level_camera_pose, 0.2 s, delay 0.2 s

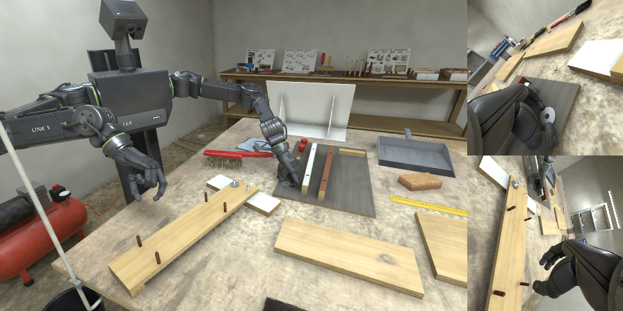R -205 323 448, 4 89 -46, 100 0 9, 27, tips 12 20 104, 20 59 105, 6 59 105, -8 34 56, -18 33 50. L 173 468 700, 0 100 1, -61 -1 79, 15, tips 14 -20 90, 15 -57 92, 5 -37 55, -9 -34 49, -18 -33 44. Base. Camera 476, -1 45 89, 100 3 0
R449581362504589454600500509027t500500500i500500500m500500500r500500500l500500500 L543617425500600501439499579015t500500500i500500500m500500500r500500500l500500500 B500500500

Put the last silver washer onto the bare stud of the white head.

R449581362504589455600500509027 L543610425500600501439499579000t500498499i500504499
